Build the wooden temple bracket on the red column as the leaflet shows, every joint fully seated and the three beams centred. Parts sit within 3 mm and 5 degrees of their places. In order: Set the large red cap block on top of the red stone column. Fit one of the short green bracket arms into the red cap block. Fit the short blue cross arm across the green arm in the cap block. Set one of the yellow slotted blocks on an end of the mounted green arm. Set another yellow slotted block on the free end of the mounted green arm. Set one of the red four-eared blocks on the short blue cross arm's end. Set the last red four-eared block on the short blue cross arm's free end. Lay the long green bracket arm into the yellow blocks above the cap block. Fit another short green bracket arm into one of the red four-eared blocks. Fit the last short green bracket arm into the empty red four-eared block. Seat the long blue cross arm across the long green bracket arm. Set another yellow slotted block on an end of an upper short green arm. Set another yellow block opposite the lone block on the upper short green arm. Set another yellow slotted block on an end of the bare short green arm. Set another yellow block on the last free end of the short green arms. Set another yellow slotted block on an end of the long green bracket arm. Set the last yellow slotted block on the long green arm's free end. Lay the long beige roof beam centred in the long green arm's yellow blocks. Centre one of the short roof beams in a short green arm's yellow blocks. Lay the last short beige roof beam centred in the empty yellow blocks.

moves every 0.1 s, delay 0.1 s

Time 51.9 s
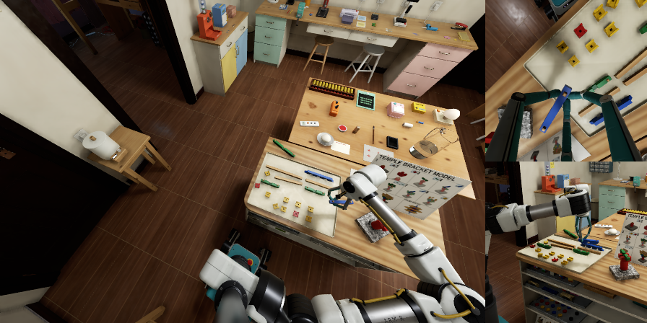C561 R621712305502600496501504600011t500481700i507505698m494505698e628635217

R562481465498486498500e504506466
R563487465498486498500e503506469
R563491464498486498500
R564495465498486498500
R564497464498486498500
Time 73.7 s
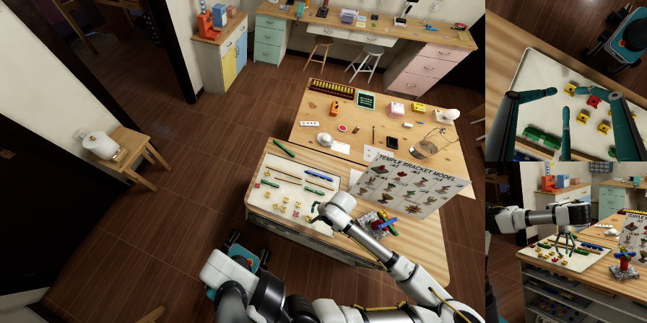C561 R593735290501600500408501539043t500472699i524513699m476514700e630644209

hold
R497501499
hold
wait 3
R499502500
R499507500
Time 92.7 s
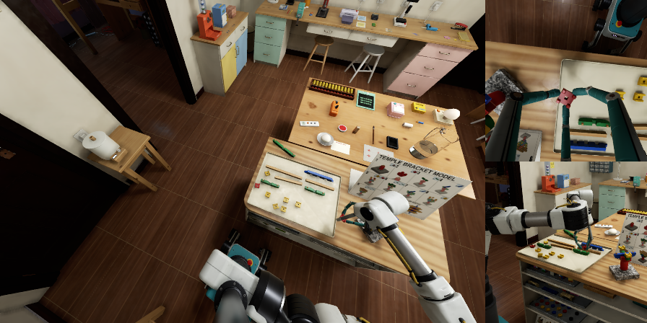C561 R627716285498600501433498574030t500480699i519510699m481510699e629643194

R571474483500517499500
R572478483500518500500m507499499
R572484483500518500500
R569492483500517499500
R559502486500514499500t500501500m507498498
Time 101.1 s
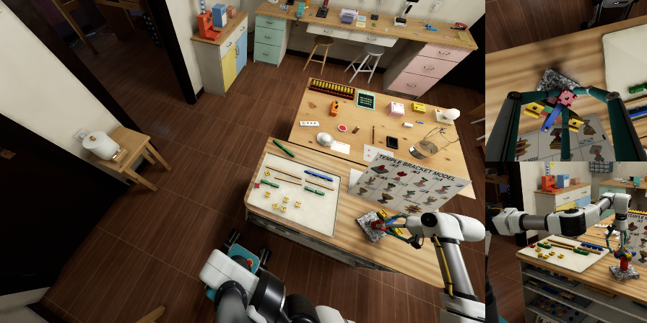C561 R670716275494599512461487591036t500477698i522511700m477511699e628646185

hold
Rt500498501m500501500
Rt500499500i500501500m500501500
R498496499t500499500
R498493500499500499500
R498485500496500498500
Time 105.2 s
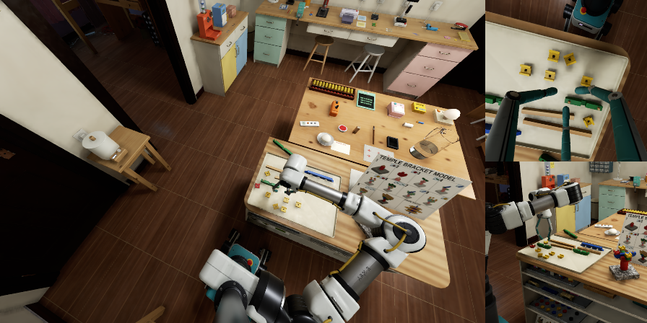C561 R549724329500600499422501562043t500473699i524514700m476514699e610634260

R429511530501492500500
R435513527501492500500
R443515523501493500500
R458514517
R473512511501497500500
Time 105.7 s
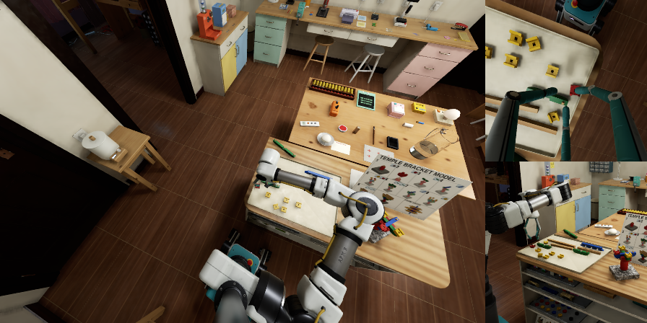C561 R523730340501600500415501553043t500473699i524514700m476514699e590638281

R486508505
hold
hold
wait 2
R500500500500497500500
R501502499500493500500
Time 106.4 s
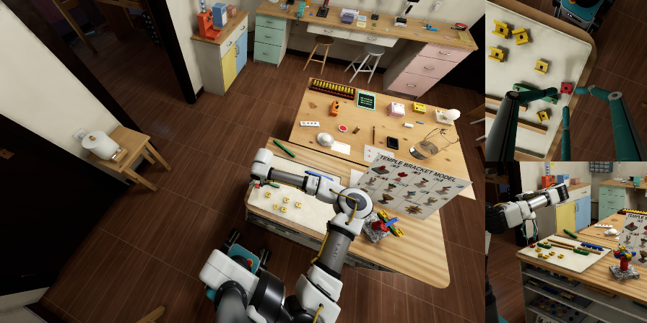C561 R520732341500600500415500552043t500473699i524514700m476514699e588640283

R502506499500487500500
R504509498500481500500e503506499
R505511498500477500500e503506499
R505513498500476500500
R504517498500479500500
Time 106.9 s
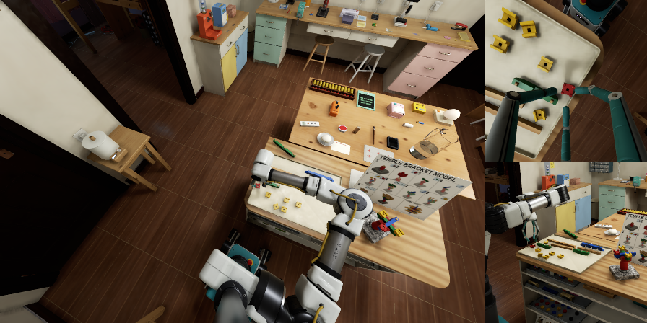C561 R522735341500600500406500534043t500473699i524514700m476514699e590642283

R502522499500484500500
R501525499500490500500
R500526499
R499522499
R499515500
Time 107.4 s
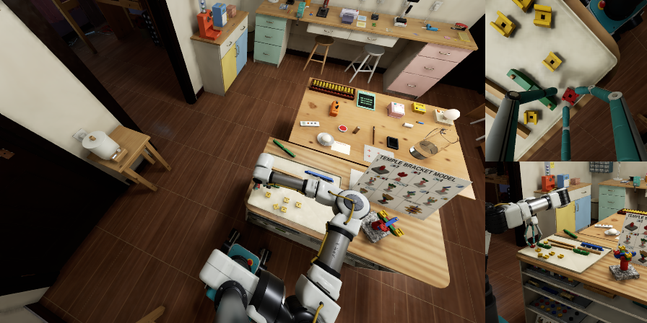C561 R523743341500600500402500517043t500473699i524514700m476514699e590646283

hold
R499504500
hold
Rt500503500i497498500m503499500
R499499500t500505500i495497500m504498500
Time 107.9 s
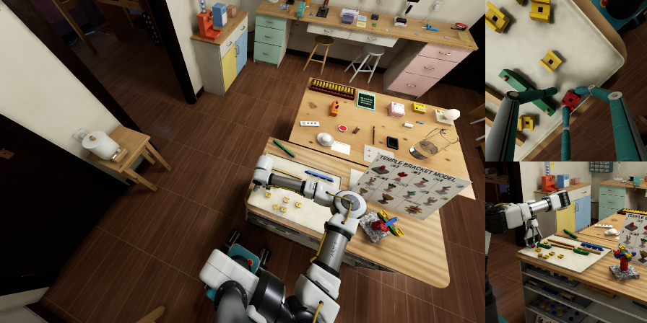C561 R523748341500600500401500517042t500473699i524514700m476514699e590649283

Rt500505500i495497500m504498500
Rt500505500i495497500m504497500
Rt500505500i499500500m501500500
Rt500505500m500501500
Rt500505500
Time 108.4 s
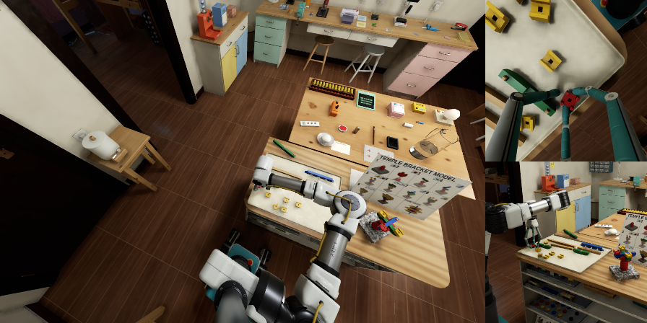C561 R523748341500600500401500517031t500482699i520511700m479511700e590649283

Rt500505500i499500499
Rt500505500
Rt500505500
Rt500505500
Rt500505500
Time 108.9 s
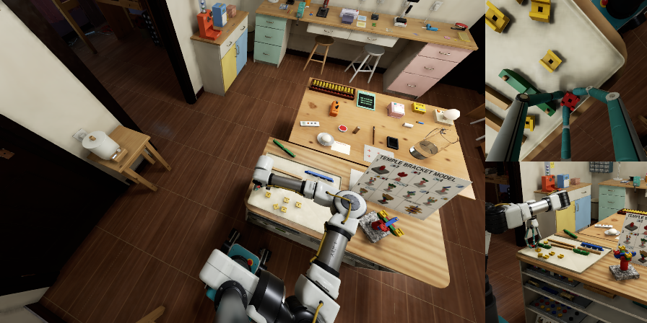C561 R523747341500600500401500517026t500490700i520511700m479512700e590649283

Rt500505500
Rt500501500
Rt500503498i494497498m507496498
Rt500505497i492496497m509495497
Rt500505498i492496498
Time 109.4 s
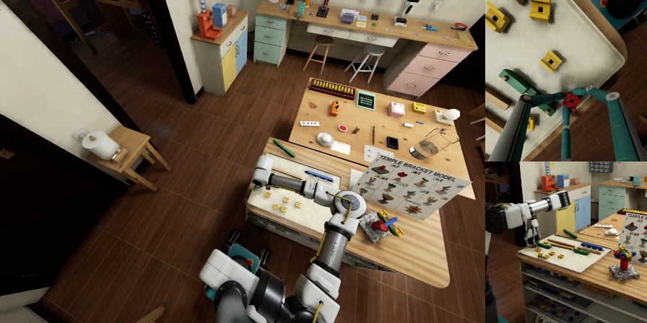C561 R523747341500600500401500517023t500493699i520511699m479512700e590649283

hold
Rm508499498
Ri493498498
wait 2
R498496500
R498492500
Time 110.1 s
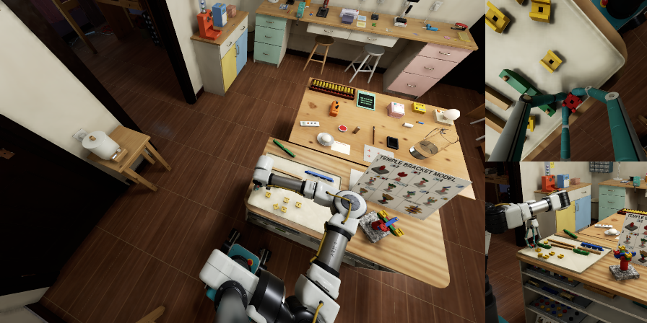C561 R523748341500600500401500517019t500495698i519509699m480510699e590649283

R498481500
R498472499t500503499i492498498m509500498
R499469499e500482498
R499473499t500501500i492499499
R499481500i492499498
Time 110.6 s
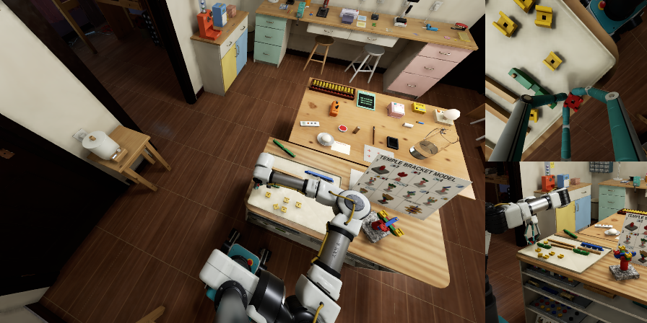C561 R523739341500600500401500517019t500496698i519509699m481511699e590644283

Ri491499498
R499495500
hold
Ri491499498
hold
Rt501500500
R499501499i491500498
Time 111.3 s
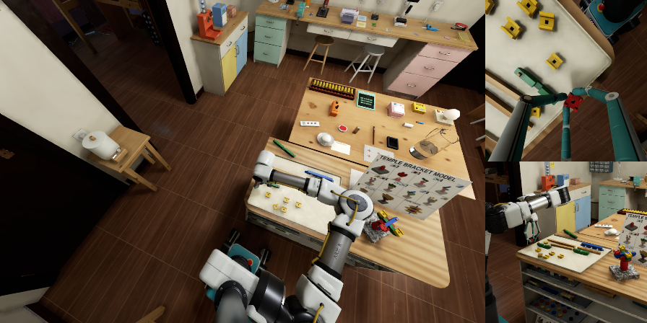C561 R523736341500600500401500517019t500496698i519510699m481511699e590642282

R499503499
R500508499500501500500t500502499i493497498m507496498
R501512499500502500500
R502515499t500502499
R502517498500502500500i492498498m507498498
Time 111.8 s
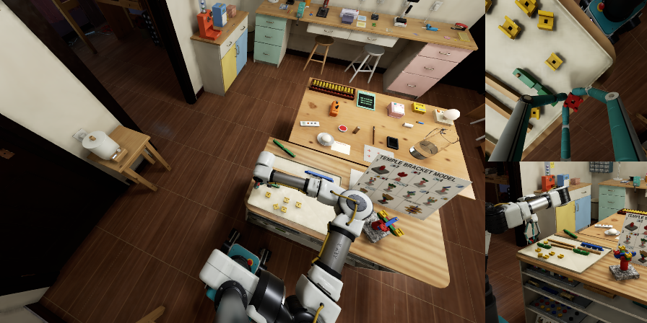C561 R523739341500600500402500518019t500497698i519509699m480510699e591644282

R502518498500503500500
R502517499
R501513499
R500510499500501500500i494498499m506499499
Rt500501500i498499500m502500500
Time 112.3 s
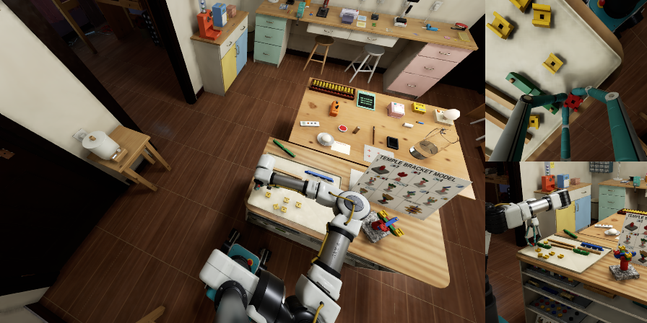C561 R524745341500600500402500521018t500497698i519510699m480510699e591647282

Rt500499500i501500500m499500500
Rt500498500i501501500m499500500
Rt500498500i501501500m498501500
R499499500t500497500i502502500
Rt500492501i505503500m495503500
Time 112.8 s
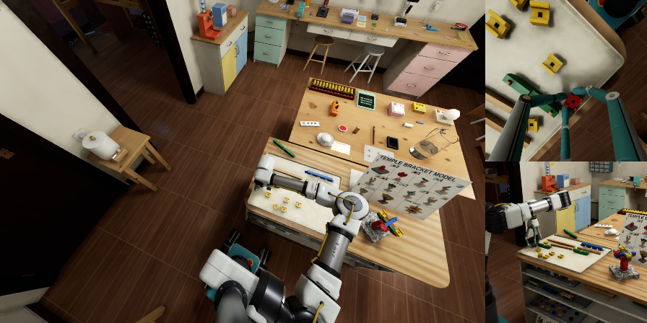C561 R524747340500600500402500521023t500495698i521510700m478511699e591649282

Rt500481501i509506500m491506500
Rt500482501i506505500m493505500
Ri502502500m498503500
Rt500496500i498499500m502500500
R499497500i496498500m503499500
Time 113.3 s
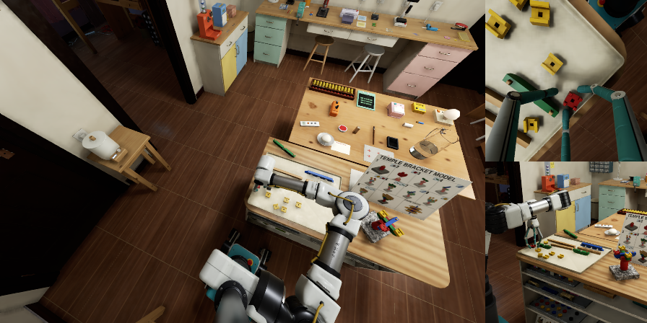C561 R524747341500600500402500521050t500474699i529516700m470517699e591649282

R499493500i496498500m504498500
R499483500m504498500
R499475499e502484497
R499471499
R498474499
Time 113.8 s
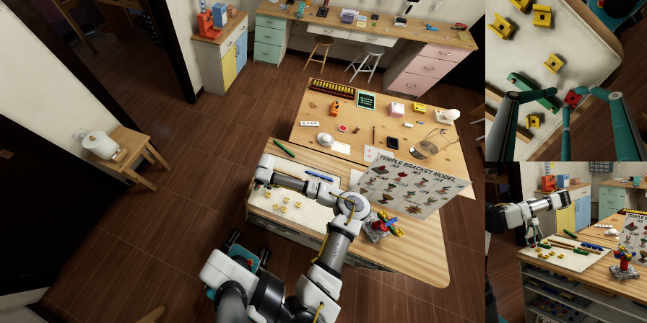C561 R524742340500600500402500521043t500473699i525514700m476514699e591645282

R499482500
hold
R499495500
hold
hold
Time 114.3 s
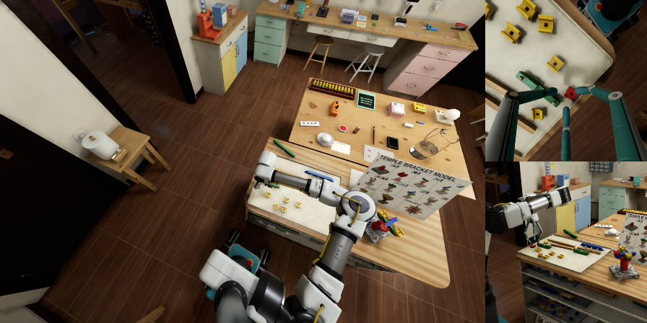C561 R524736340500600500402500521043t500473699i525514700m476514699e591642281

hold
R497502500
R496507501500499499500
R495515501500498499500
R496521501500497500500
R497524500
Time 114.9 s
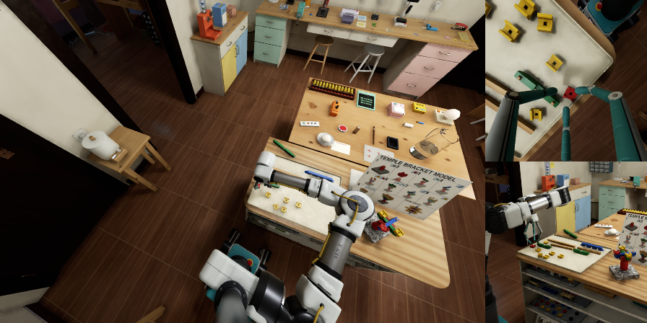C561 R524739341500600500402500520043t500473699i525514700m476514699e590644282

R498524499
R498519500
R498513500
hold
hold
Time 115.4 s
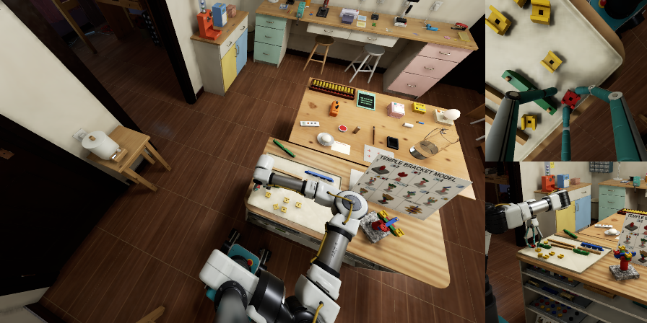C561 R523746341500600500402500518043t500473699i525514700m476514699e590648283

hold
Rt500502500i497498500m502499500
Rt500504500i495497500m504498500
Rt500504500i495497500m504498500
Rt500504500i495497500m504498500
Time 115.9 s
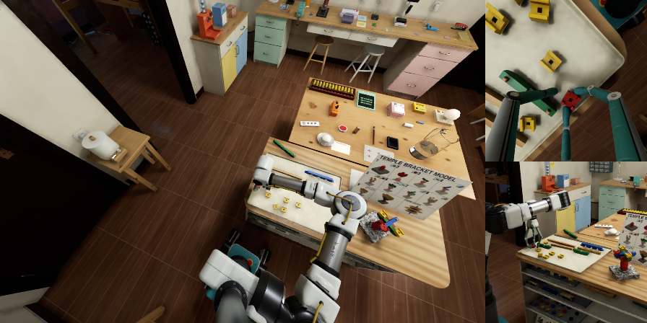C561 R523747341500600500402500518038t500475699i522512700m478513699e590649283

Rt500504500i499500500m500499500
Rt500504500m499500500
Rt500504500m500501500
Rt500504500
Rt500504501m501500500
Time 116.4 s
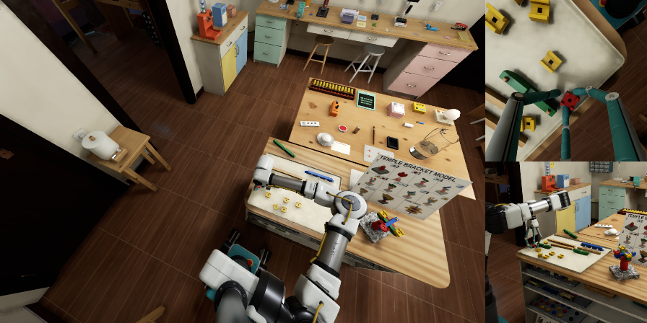C561 R523747341500600500402500518031t500482699i520511700m478512700e590649283

Rt500504501
Rt500505500
Rt500507500
Rt500506500
Rt500506500
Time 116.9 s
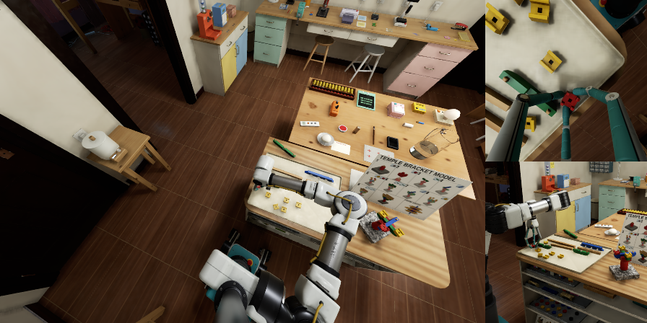C561 R523747341500600500402500518025t500491700i520511700m478512700e590649283

Rt500502499i497498499m502499499
Rt500505498i492495498m508496498
Rt500505498m508495498
Rt500505498i492497498
hold
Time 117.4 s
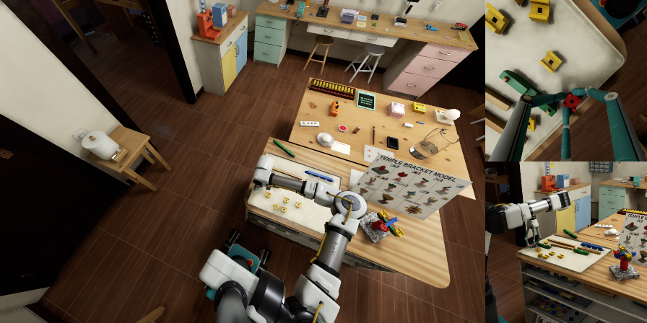C561 R523747341500600500402500518020t500495699i519509700m480511699e590649283

Rm507497498
Rt500503499m508498498
hold
hold
R498496500
R498492500
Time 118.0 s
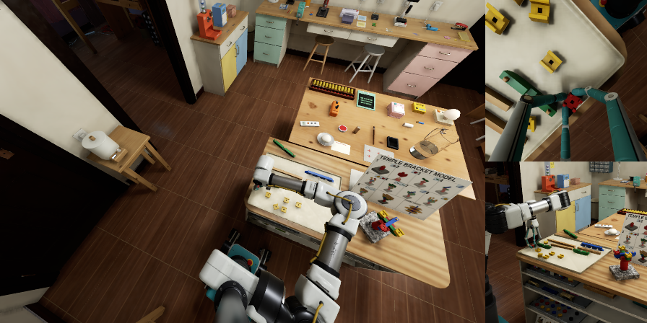C561 R523747341500600500402500518019t500496699i518510700m479510699e590649283

R498481500e500488499
R498472499
R499469499
R499473499t500501500i491497497m509499498
R499481500
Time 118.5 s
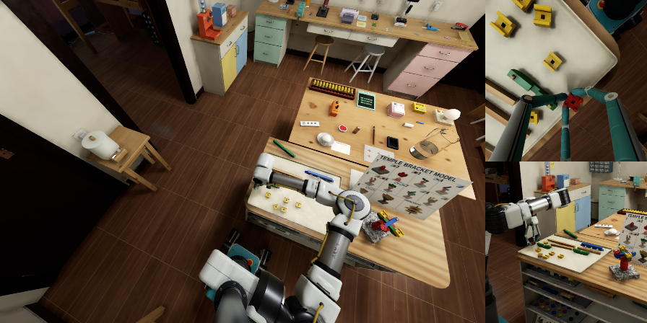C561 R523739341500600500402500518019t500497698i519510700m480510699e591643282

hold
R499495500i491499498
hold
hold
hold
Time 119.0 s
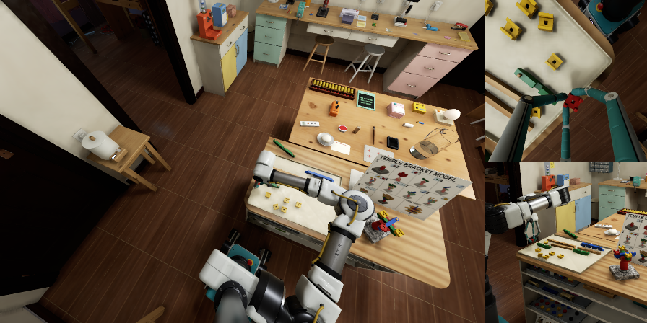C561 R523736341500600500402500518019t500497699i518509699m480511699e590642282

hold
R499501499t500501500
R499503499500501499500
R500508499
R501512499500502500500
R501515499500502500500
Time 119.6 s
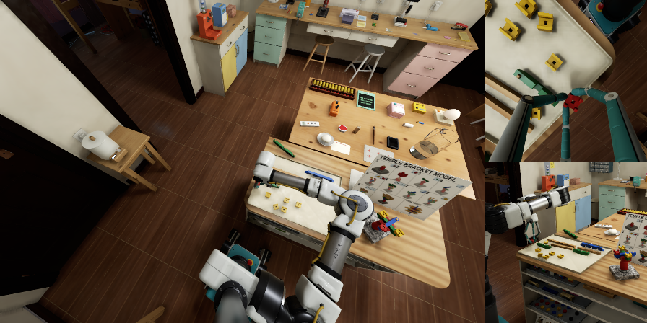C561 R523738341500600500402500519019t500496699i518509699m480511699e591643282

R502517499500503500500
R502517498t500500499i490499498
R502517498500503500500
R501513499
R500509499i493499498m507499498e500504500
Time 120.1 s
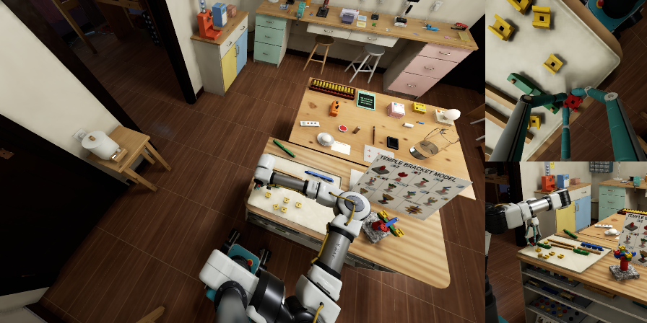C561 R524744340500600500403500522019t500496698i518509700m480511699e591647282

R499505499i498500499m502500499
Rt500499500i501500500m499500500
Rt500498500i501501500m499501500
R499500500t500497500i501501500m499501500
Rt500497500i502502500m498501500
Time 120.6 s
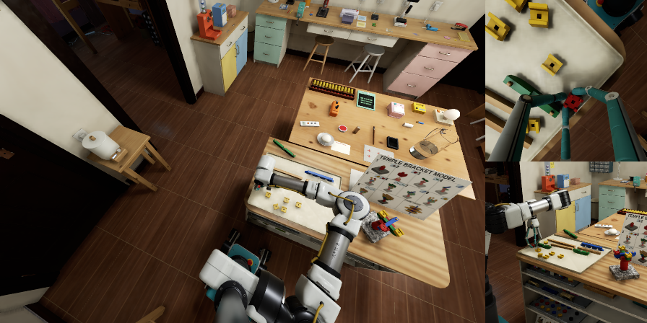C561 R525746340500600500403500523023t500494698i520510700m478512699e591648282

Rt500493501i504503500m496503500
Rt500482501i508506500m491506500
Rt500482501m493505500
Ri503502500m497502500
Rt500496500i499499500m501499500
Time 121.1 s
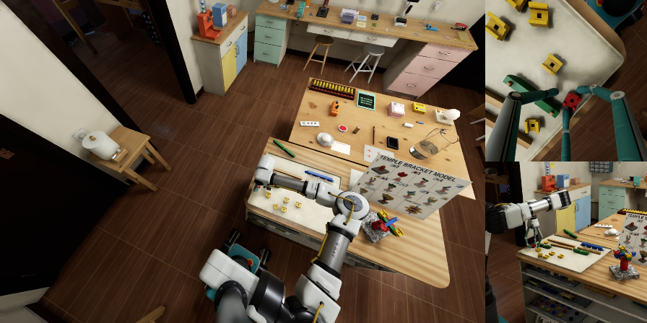C561 R525747340500600500403500523049t500474700i528516700m469518699e591648282

R499497499i497498500m503498500
R499493499i497498500m504498500
R499483499m504498500
R499475500m504498500
R499472500
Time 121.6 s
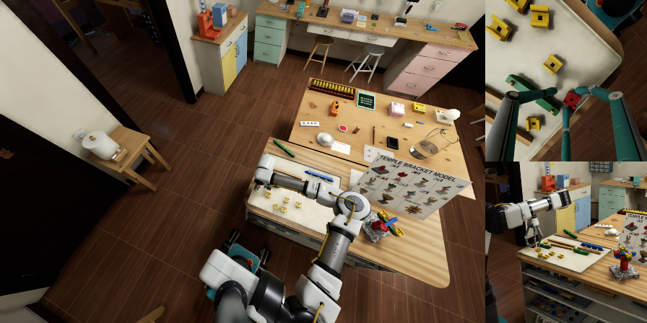C561 R525744340500600500403500523045t500472699i525514700m474515699e591647282

R499474500
R499482500
R499490499
hold
hold
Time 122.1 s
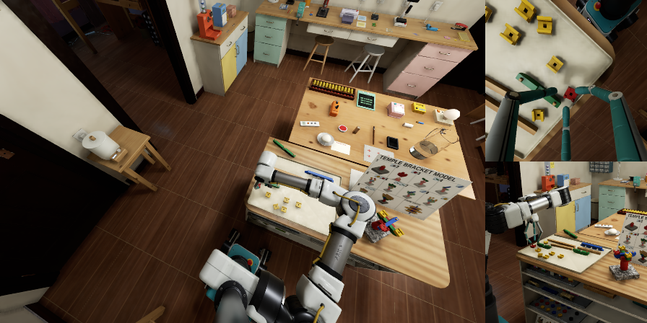C561 R525737340500600500403500523043t500472699i525514700m476514699e592643281

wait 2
R498502501500499500500
R497506502500498500500
R496514502500497500500
R495521502500496499500e495511505
R496525501e495513505
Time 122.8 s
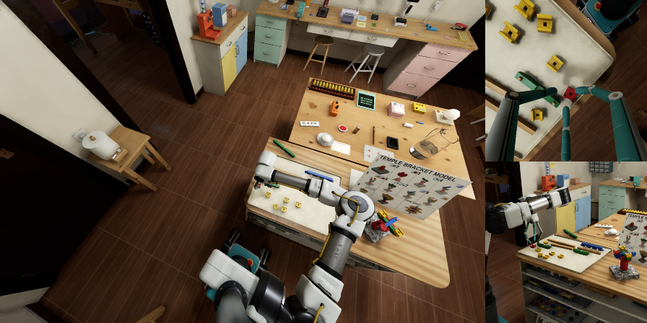C561 R524738341500600500402500522043t500472699i525514700m476514699e591644282

R497524500e496512504
R498519500
R499512500
R499507500
hold
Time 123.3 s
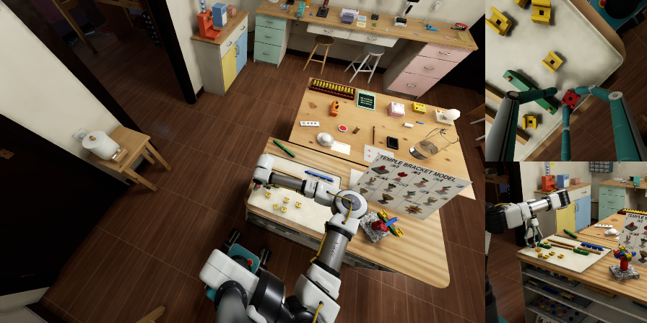C561 R524746341500600500402500519043t500472699i525514700m476514699e590648283

hold
Rt500503500i497499500m502499500
Rt500505500i495498500m504498500
Rt500505500i495497500m504498500
Rt500505500i495497500m504498500
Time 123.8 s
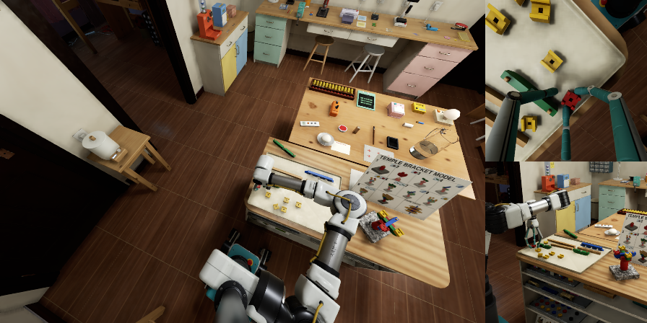C561 R524747341500600500402500519037t500475699i522513700m478513699e590648283

Rt500505500i499500500m500500501
Rt500505500m500501500
Rt500505500
Rt500505500m500500499
Rt500505500
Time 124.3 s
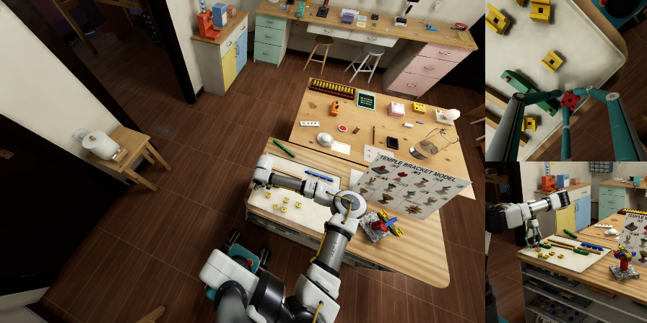C561 R524747341500600500402500519030t500485699i520512700m479513700e590648283

Rt500505500
Rt500505500
Rt500505500
Rt500505500
Rt500505500
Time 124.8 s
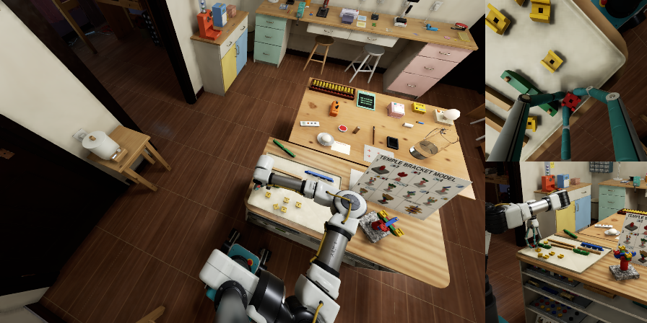C561 R524747341500600500402500519025t500492700i520512700m478512699e590648283

Rt500502499i495497498m504498499
Rt500503498i492495497m507496498
hold
Rt500504499i493497499m507497499
Rt500504499
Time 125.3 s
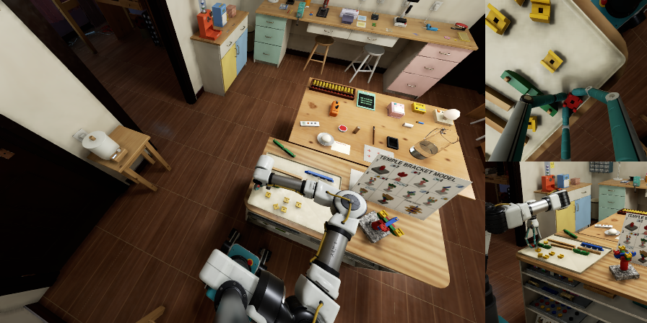C561 R524747341500600500402500519020t500496699i519510699m479511699e590648283

hold
Rm507497498
hold
hold
R499496499
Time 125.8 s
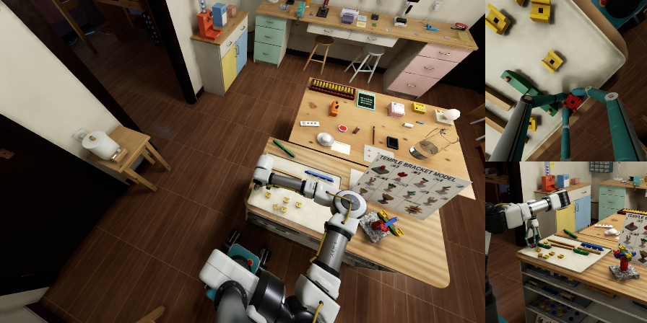C561 R524747341500600500402500519019t500496699i519510700m480511699e590648283

R499492499
R499481499
R499472500
R498469500
R498473500
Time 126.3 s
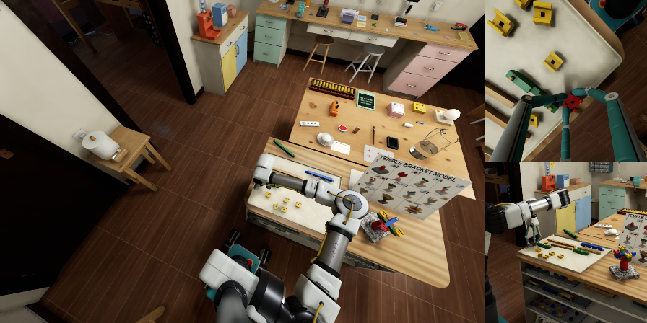C561 R524743341500600500402500519019t500497699i519510700m480511699e590646283

R498481499500500500500
R499490499
hold
hold
Rt500502499i492498498m507496498
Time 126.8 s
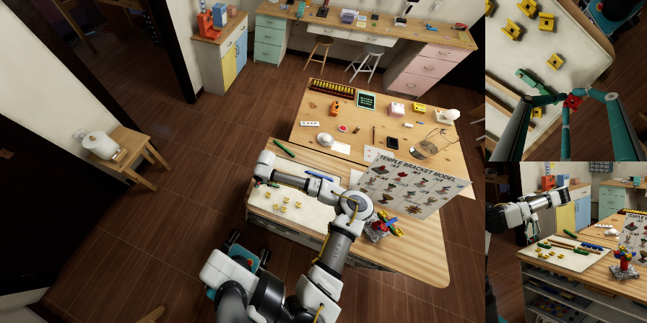C561 R524736341500600500402500519019t500497699i519510700m480511699e591643282

hold
hold
R499501500
R499503499
R500508499
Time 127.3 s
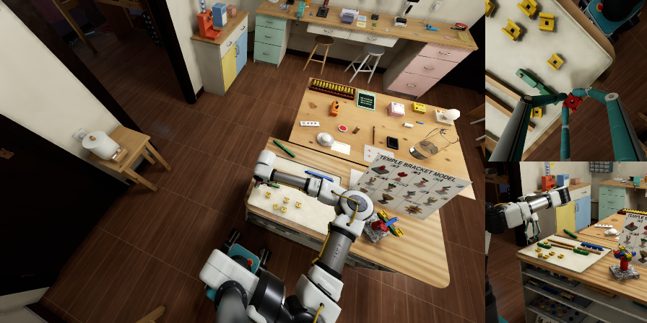C561 R524737341500600500402500519019t500496699i518511700m479510699e591643282

R500512499i493497498m508498498e501505500
R501515499
R501517499
R501517498m508498498
R502517498i493497498
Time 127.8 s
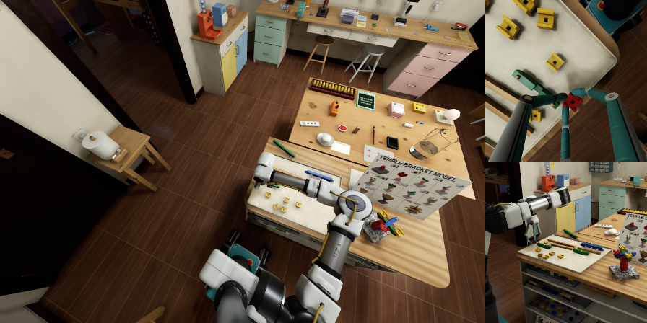C561 R524742341500600500402500519019t500497699i518511700m479510699e591646282

R501513499
R501510499t500501499i495498498m506498498
Rt500501500i498499500m502499500
Rt500499500i500501500m499500500
Rt500499500i501501500m499501500
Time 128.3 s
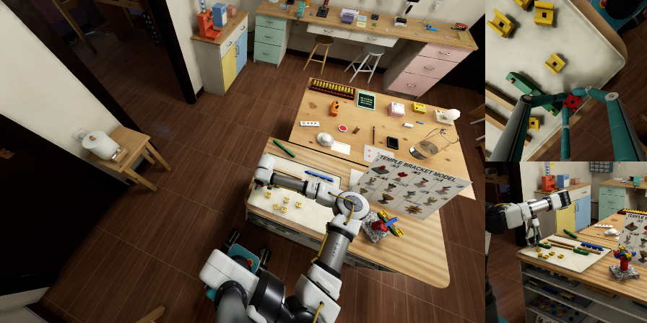C561 R525746341500600500402500519020t500496699i519510700m479511699e591648282

Rt500498500i501501500m498501500
Rt500497500i502501500m498501500
Rt500492500i505503500m496503500
Rt500481501i509505500m491506500
Rt500482501m493505500
